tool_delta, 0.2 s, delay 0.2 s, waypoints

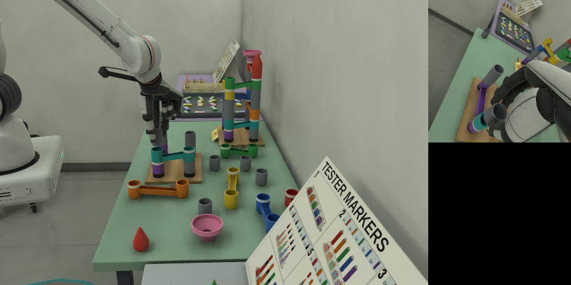R -177 395 1033, -2 100 0, 22 0 98, 29, tips 21 38 176, 34 88 178, 8 89 178, -15 60 80, -31 59 72. Base. Camera 556, 0 38 92, 100 0 0

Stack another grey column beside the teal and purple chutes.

R499500504499498500485t501514497i499493498m500494498r500500500l501500500 B500500500
